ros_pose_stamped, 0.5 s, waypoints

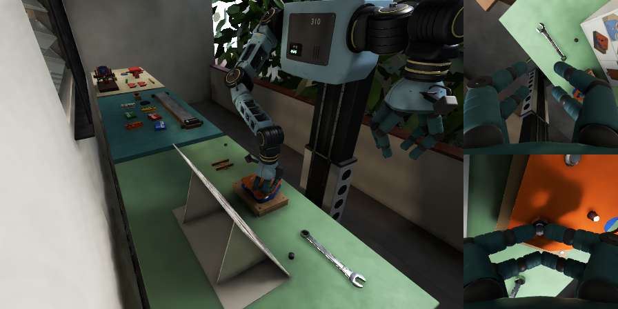R 316 95 60, 0 -1 -100, -91 -42 0, 7, tips 19 -12 108, 19 10 109, -19 6 107, -19 -5 107. L 260 429 383, 0 0 -100, 79 -61 0, 30, tips 19 23 131, 19 -23 131, -19 -23 131, -19 23 131. Base. Camera 746 645 620, -41 -76 -50, -88 48 -2
right_pose: {position: {x: 0.3159, y: 0.0947, z: 0.0597}, orientation: {x: 0.843, y: -0.537, z: 0.000, w: 0.003}}
right_gripper: {position: 0.0067}
right_thumb: {thumb_x: 0.0186, thumb_y: -0.0125, thumb_z: 0.1082}
right_index: {index_x: 0.0186, index_y: 0.0104, index_z: 0.1089}
right_middle: {middle_x: -0.0186, middle_y: 0.0055, middle_z: 0.1072}
right_ring: {ring_x: -0.0186, ring_y: -0.0049, ring_z: 0.1074}
left_pose: {position: {x: 0.2603, y: 0.4293, z: 0.3826}, orientation: {x: -0.897, y: -0.443, z: -0.001, w: 0.001}}
left_gripper: {position: 0.0302}
left_thumb: {thumb_x: 0.0185, thumb_y: 0.0232, thumb_z: 0.1308}
left_index: {index_x: 0.0186, index_y: -0.0232, index_z: 0.1309}
left_middle: {middle_x: -0.0186, middle_y: -0.0230, middle_z: 0.1309}
left_ring: {ring_x: -0.0186, ring_y: 0.0230, ring_z: 0.1307}
base: {forward: 0.0000, left: 0.0000, turn_left: 0.000}

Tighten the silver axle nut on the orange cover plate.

right_pose: {position: {x: 0.3386, y: 0.0932, z: 0.0590}, orientation: {x: 0.368, y: -0.930, z: -0.002, w: 0.001}}
right_gripper: {position: 0.0000}
right_thumb: {thumb_x: 0.0186, thumb_y: -0.0051, thumb_z: 0.1027}
right_index: {index_x: 0.0186, index_y: -0.0033, index_z: 0.0982}
right_middle: {middle_x: -0.0186, middle_y: -0.0026, middle_z: 0.1009}
right_ring: {ring_x: -0.0186, ring_y: 0.0049, ring_z: 0.0995}
left_pose: {position: {x: 0.2609, y: 0.4298, z: 0.3822}, orientation: {x: -0.897, y: -0.443, z: -0.002, w: 0.001}}
left_gripper: {position: 0.0299}
left_index: {index_x: 0.0186, index_y: -0.0225, index_z: 0.1309}
left_ring: {ring_x: -0.0186, ring_y: 0.0223, ring_z: 0.1308}
base: {forward: 0.0002, left: 0.0000, turn_left: 0.000}
